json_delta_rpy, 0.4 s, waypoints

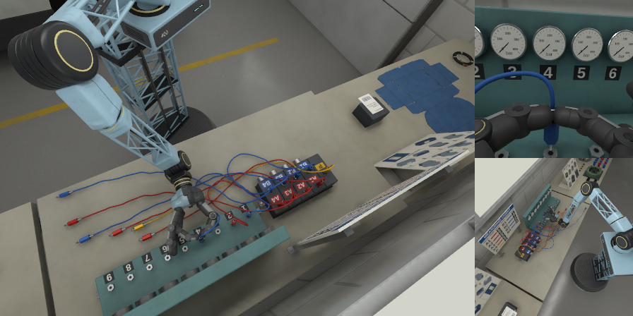R 681 -544 120, 82 -58 -2, -58 -82 -1, 0, tips 0 -13 159, 30 93 177, 0 9 161, -30 93 177. Base. Camera 796 -588 907, -19 40 -89, 84 54 6

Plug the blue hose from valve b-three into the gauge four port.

{"arm": {"position": {"x": 0.7, "y": 0.1, "z": -14.3}, "rotation": {"roll": -0.6, "pitch": 0.2, "yaw": 0.0}, "thumb": {"thumb_x": 0.0, "thumb_y": 12.5, "thumb_z": -7.8}, "index": {"index_x": 0.0, "index_y": 1.0, "index_z": 0.0}, "middle": {"middle_x": 0.0, "middle_y": -19.0, "middle_z": -12.2}, "ring": {"ring_x": 0.0, "ring_y": 0.2, "ring_z": -0.2}}, "base": {"forward": -0.1, "left": 0.0, "turn_left": 0.0}}
